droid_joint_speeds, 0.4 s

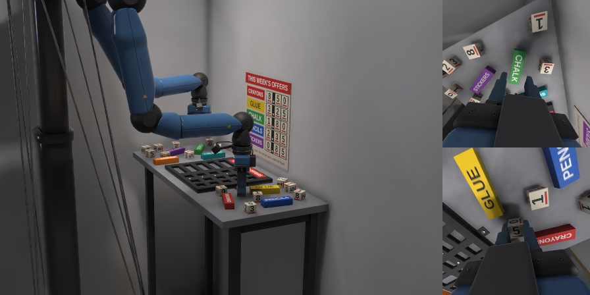R joints 6 2 88 0 -89 20, 444 -253 30, 0 0 -100, -43 -90 0, 29. L joints 16 22 70 0 -92 41, 550 347 83, 0 0 -100, 83 -55 0, 39. Torso joints 841. Base. Camera -440 -1949 663, 42 87 -25, 90 -43 1

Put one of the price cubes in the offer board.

[-0.09, -0.05, 0.41, 0.00, -0.35, 0.00, 0.74, 0.00, 0.00, 0.00, 0.00, 0.00, 0.00, 0.58, 0.000, 0.000, 0.000, 0.000]
